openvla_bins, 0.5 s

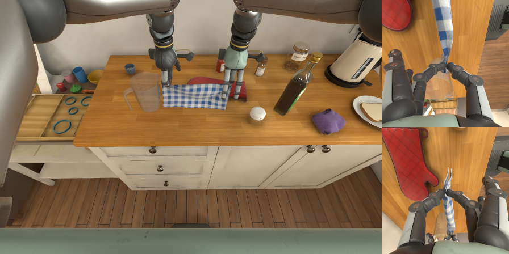R 142 -176 680, -7 57 82, 0 82 -57, 0, tips 0 -10 145, 23 78 145, 0 8 147, -23 78 145. L -85 -172 676, 0 58 82, -15 81 -57, 0, tips 0 12 145, 23 -89 140, 0 -6 146, -23 -78 145. Base. Head 0 55. Camera 1542, 0 -57 -82

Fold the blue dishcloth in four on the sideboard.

128 161 147 128 128 128 0 128 128 128 128 128 128 128 128 128 128 128 128 128 162 146 128 128 128 0 128 128 128 128 128 128 128 128 128 128 128 128 128 128 128 128 128
